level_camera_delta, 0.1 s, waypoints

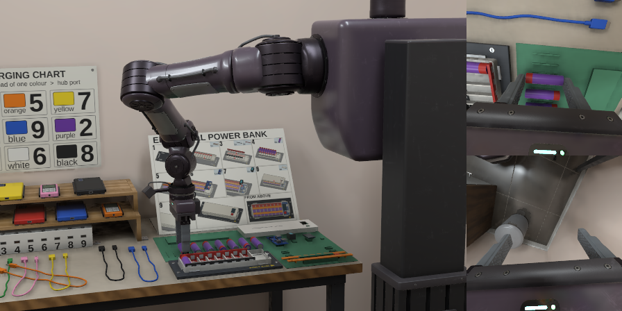R 497 402 2008, 0 100 0, -66 0 75, 110. L -137 548 1735, 0 100 0, -26 0 97, 64. Base. Camera 576, 0 18 98, 100 1 0

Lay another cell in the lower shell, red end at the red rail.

R501500500 L505471490500526500489 B500500500
